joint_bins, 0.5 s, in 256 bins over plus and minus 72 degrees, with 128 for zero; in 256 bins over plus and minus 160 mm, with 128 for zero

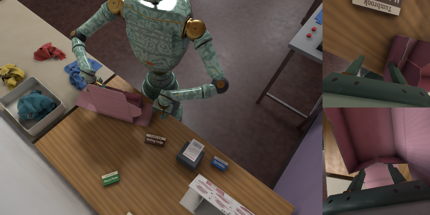R joints 55 43 -65 100 99 -105 -15, 448 -207 90, -2 10 -99, 99 15 0, 65. L joints 58 50 -81 112 87 -84 94, 394 191 59, 4 -16 -99, 13 -98 17, 70. Torso joints 376. Base. Camera 1014 503 1334, -45 -22 -86, -43 90 0

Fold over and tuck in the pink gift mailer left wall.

128 128 128 128 128 128 128 150 128 128 128 127 128 129 127 163 129 128 128 128
